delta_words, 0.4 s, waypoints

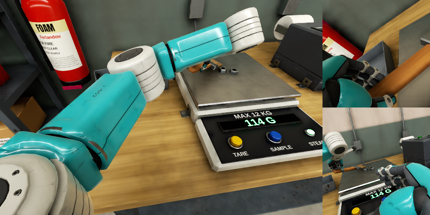R 233 147 53, -73 33 59, 55 -23 80, 63, tips 10 -8 81, 14 69 82, 3 70 83, -8 70 80, -19 69 68. L 102 205 396, 1 96 28, 66 20 -73, 18, tips 10 -17 82, 13 -45 83, 3 -44 83, -8 -43 81, -19 -41 72. Head 46 42. Camera 335, 0 68 74, 100 0 0

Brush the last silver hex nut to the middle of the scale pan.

R tipaway 0 L left 5 up 28 away 5 close 15t499486496i501508498m500502500r500502500l500501500
